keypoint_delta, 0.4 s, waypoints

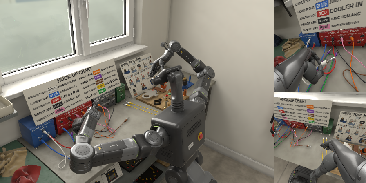R 147 643 1465, -15 79 -60, -70 34 62, 96, tips 15 -12 123, 21 106 124, 4 106 125, -13 107 122, -28 104 102. L -303 863 1120, 7 93 35, 98 0 -18, 0, tips 18 -38 106, 19 -53 108, 6 -45 62, -10 -42 56, -22 -42 51. Base. Camera 974, 1 47 88, 100 -2 0

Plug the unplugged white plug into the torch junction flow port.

R500500500t500500500 L484500537472506488464507468t504475482i506524479m500500500r500500500l501501500 B500500500
